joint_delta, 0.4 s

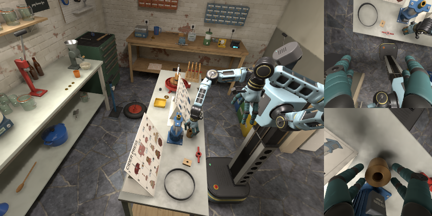R joints 82 12 -112 76 -92 65 125, 481 -29 51, 0 0 -100, -50 86 0, 60, tips 19 -38 131, 19 38 131, -19 38 131, -19 -38 131. L joints -4 140 35 97 -35 102 -58, 368 260 533, 0 0 -100, 0 -100 0, 112, tips 19 66 131, 19 -66 131, -19 -66 131, -19 66 131. Torso joints 811. Base. Camera 777 808 1022, -5 -75 -66, -100 2 6

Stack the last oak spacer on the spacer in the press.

R500501500502499499502476t500512500i500488500m500488500r500512500 Lr500500500 B500500500
